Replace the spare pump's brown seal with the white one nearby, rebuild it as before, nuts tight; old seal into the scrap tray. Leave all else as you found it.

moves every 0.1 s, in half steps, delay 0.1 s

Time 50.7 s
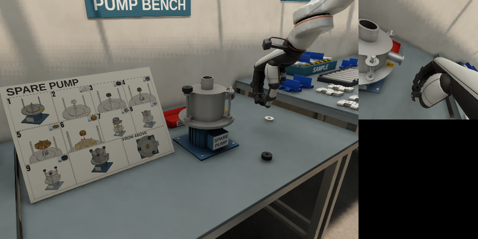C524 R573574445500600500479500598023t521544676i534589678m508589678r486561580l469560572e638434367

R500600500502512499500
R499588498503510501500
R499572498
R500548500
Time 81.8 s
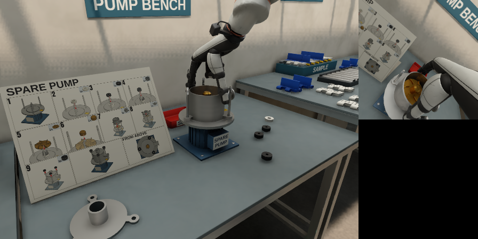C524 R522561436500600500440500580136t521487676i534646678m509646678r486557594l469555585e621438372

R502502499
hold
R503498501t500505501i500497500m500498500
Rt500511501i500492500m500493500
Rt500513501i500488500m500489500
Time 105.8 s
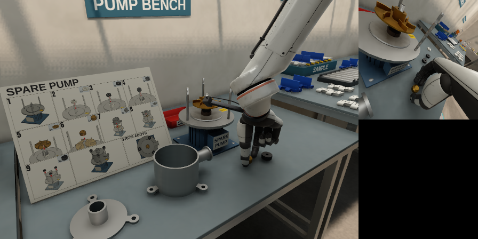C524 R553603406500600500549500587036t521538677i533596678m509595678r486557590l469557582e594451367

Rr500500503l500499502
Rr500500503
R503494501l501499501
R503488501
R503478501
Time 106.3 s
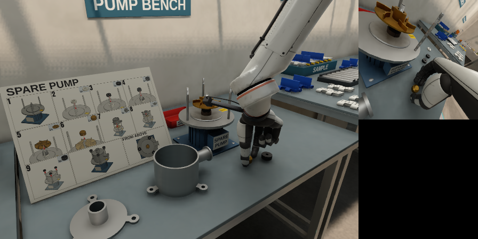C524 R553603406500600500549500587036t521538677i533596678m509595678r486557594l469556584e594451367

R503468501
R503470501
R502476499
R502488499
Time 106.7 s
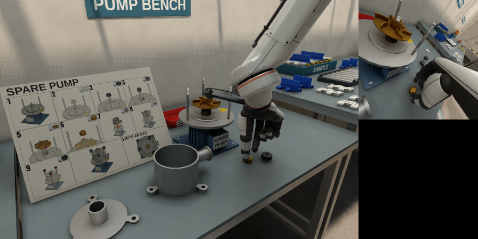C524 R553598407500600500549500587036t521538677i533596678m509595678r486557594l470555585e599448366

hold
hold
hold
Rt500492501i500510502m499493495
Rt499475503i496529504m498475475
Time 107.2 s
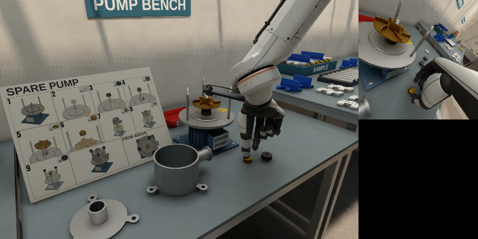C524 R553596406500600500549500587036t521538677i533596678m509595678r486557594l470555585e600447366

Rt500461501i493539501m499471453
Rt501459498i494541496m501477441
Rt501469495i492526494m502492455
Ri494513496m501497480
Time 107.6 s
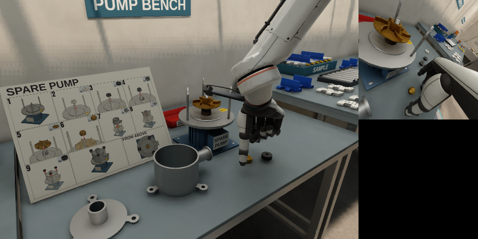C524 R553596406500600500549500587086t522495678i527642679m508563621r486557594l470555585e600447366

Rm500499492
Rm500499496
Rm500500496
R503492501t500512502i500494501
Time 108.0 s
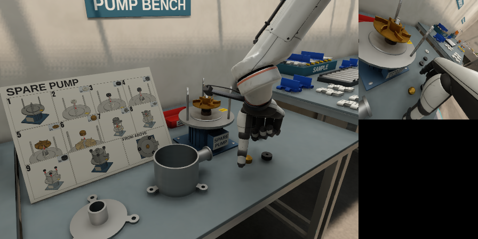C524 R553596406500600500549500587099t522484675i521647677m509562606r486557594l470555585e600447366

R503484501t500518502i500488501
R503468501t500517502i500488501
R501452502500498500500t500512500i500492499
R501438502t500511499i500492499
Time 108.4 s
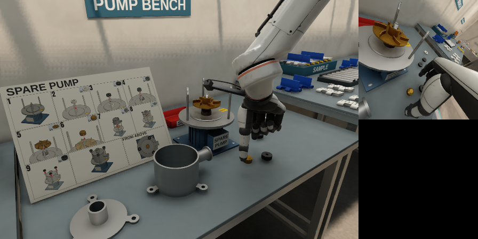C524 R553591407500600500549500587074t522502677i522634679m509562605r486557594l470555585e602446365

R503434501t500511500i500489500
R502434499500498500500t500512500i500488500
R500434500t500512500i500488500
R501432502499498498500t500509500i500489500
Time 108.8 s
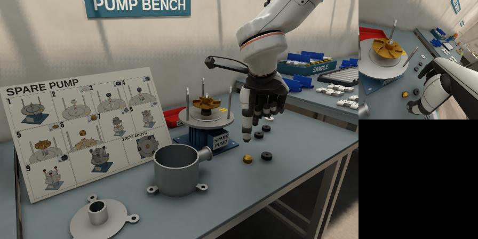C524 R553577406500600500547500588054t522515677i522621678m509562605r486557594l470555585e612440364

R503434501499498498500t500509500i500488500
R501436502500498500500t500509500i500488500
R499434503500498500500t500509500i500488500
R496434506500498500500t500509500i500489500
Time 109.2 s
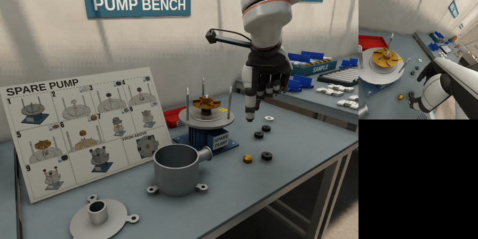C524 R552563407500600500546500589035t522527677i522606678m509562605r486557594l470555585e623437362

R491436509500498500500t500503500i500495500
R486440516t500503500i500496500
R479446524500498500500t499500500
R471454532500496500500t500507499i500491499m500500498r500500498l500500498
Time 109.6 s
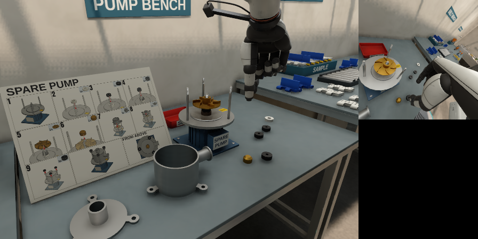C524 R550549409500600500544501590026t522533677i522599678m509561605r486557594l470555585e629435361

R465464538t500502500i500499500m500501500r499500500l501500500
R459476543502498499500t500506499i500494499r500500499l500500499
R456488547502498499500t500499500i499503500r500500501l500500501
R454494547500496500500m500500501
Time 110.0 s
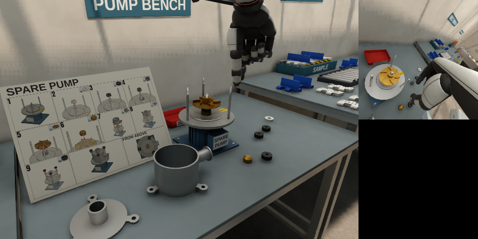C524 R541543418500600500542500591019t521537676i522594678m509562605r486557593l470555584e625436363

R456498547
R456502547501498502500
R456502547i500501500
R457504544501498502500
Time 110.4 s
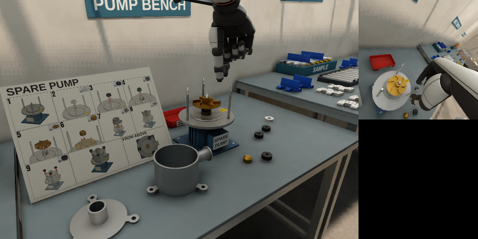C524 R531543428501600499541500591022t521536676i521596678m509562606r486557594l470555585e615440368

R459506543
R468512534502498504500
R483514520
R495512507503498501500
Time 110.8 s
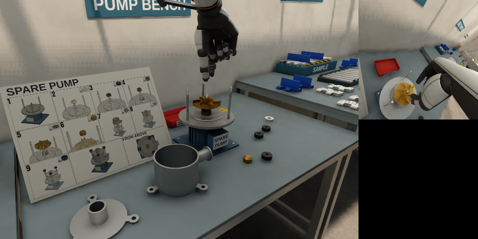C524 R523545436501600499540501592022t521536676i522597678m509562606r486557594l470555585e606444372

R501504502
hold
hold
R503508501499498503500
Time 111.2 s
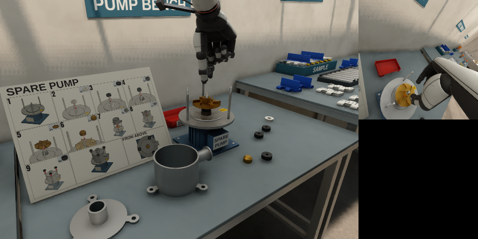C524 R522546436501600500539500592022t521536676i522597678m509562606r486557594l470555585e605445373

R503520501
R504536500500496500500
R504550498500494500500
R504558498
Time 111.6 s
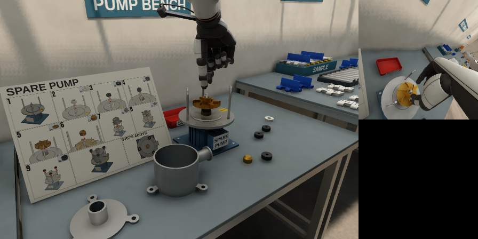C524 R522552436500600500537500593022t521536676i522597678m509562606r486557594l470555585e604446373

R504556500
R503542501
R504526498
R504510498
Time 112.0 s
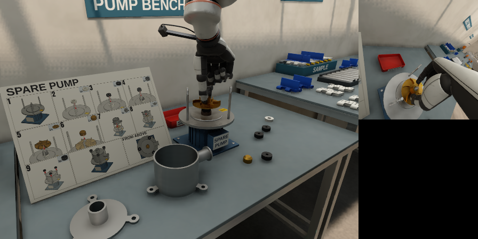C524 R522563436500600499536500593022t521536676i522597678m509562606r486557594l470555585e601448374

hold
R503498501
Rt500502500i500498500
Rt500507500i500492500
Rt500511500i500489500
Rt500510500i501488500
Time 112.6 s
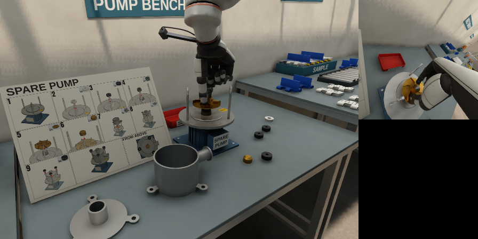C524 R522564436500600500536500593019t521538676i522595678m509562605r486557594l470555585e600448375

Ri500499500
Rt501505498i501492497m500500498r500500498l500500499
Rt501515495i502483494m500499495r500500496l501500496
Rt502521492i504476491r500500496l501501496
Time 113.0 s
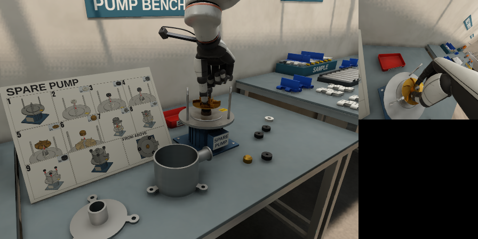C524 R522564436500600500536500593010t521544677i522589678m509562605r486557594l470555584e600448375

Rt502521493m500500495r500500496l501501496
Rt502523493i504476492m500500495r500500496l501501496
Rr500500496
Rm500500496r500501496l501501497
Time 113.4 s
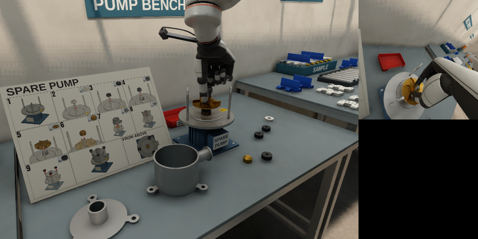C524 R522564436500600500536500593009t522545676i522587678m509562599r486557588l470556579e600448375

Rm500500496r500501496l500501497
R502496499
R502488499m500500496r499501496l500501497
R502478499m500501496l500501497
